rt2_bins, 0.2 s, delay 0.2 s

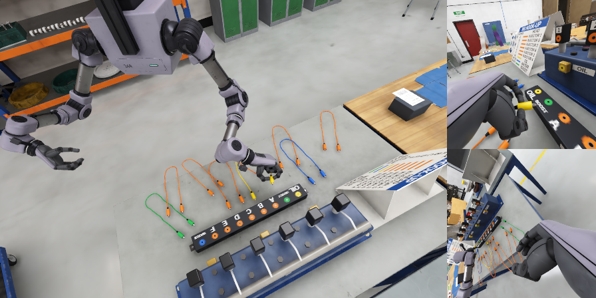R 455 -200 273, -48 86 -18, 67 23 -70, 24, tips 15 27 125, 22 66 126, 5 66 125, -13 67 122, -32 68 110. L 375 569 91, 33 31 -89, 45 -88 -14, 1, tips 14 -34 107, 22 -56 109, 5 -45 62, -12 -43 55, -28 -40 51. Base. Camera 820 557 893, -57 -22 -79, -18 97 -13

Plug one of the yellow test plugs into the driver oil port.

0 128 128 128 128 128 128 190 128 128 128 128 128 128 128 128 128 128 128 128 128 128 128 129 139 138 164 158 89 255 128 128 128 128 128 128 128 128 128 128 128 128 128 128 128 128 128 128
